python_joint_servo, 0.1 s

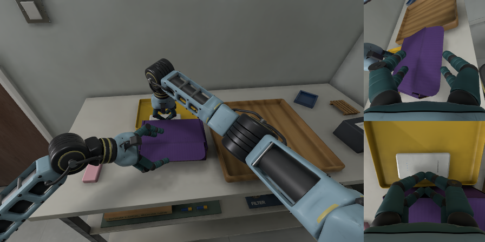R joints 71 5 -51 50 -140 93 -45, 657 -103 69, 26 -6 -97, -22 -98 0, 0, tips 19 -5 130, 19 8 130, -19 7 130, -19 -6 130. L joints 41 36 -49 118 -109 53 -140, 455 -45 126, 24 -83 -49, -87 4 -50, 69, tips 19 43 131, 19 -43 131, -19 -43 131, -19 43 131. Torso joints 614. Base. Head -16 42. Camera 134 -23 520, 71 -20 -68, -28 -96 0
right.servo_j([1.239, 0.090, -0.889, 0.880, -2.448, 1.618, -0.788])
right.gripper.move(0.000)
right.move_thumb(0.019, -0.005, 0.130)
right.move_index(0.019, 0.008, 0.130)
right.move_middle(-0.019, 0.007, 0.130)
right.move_ring(-0.019, -0.006, 0.130)
left.servo_j([0.714, 0.621, -0.849, 2.052, -1.897, 0.926, -2.439])
left.gripper.move(0.069)
left.move_thumb(0.019, 0.043, 0.131)
left.move_index(0.019, -0.043, 0.131)
left.move_middle(-0.019, -0.043, 0.131)
left.move_ring(-0.019, 0.043, 0.131)
torso.move(0.614)
base.move(0.000, 0.000, 0.000)
head.move(-0.281, 0.741)

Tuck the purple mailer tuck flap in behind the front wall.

right.servo_j([1.239, 0.089, -0.890, 0.878, -2.448, 1.616, -0.789])
right.gripper.move(0.001)
right.move_thumb(0.019, -0.003, 0.129)
right.move_index(0.019, 0.004, 0.129)
right.move_middle(-0.019, 0.004, 0.129)
right.move_ring(-0.019, -0.004, 0.129)
left.servo_j([0.735, 0.601, -0.851, 2.015, -1.885, 0.932, -2.454])
head.move(-0.280, 0.741)
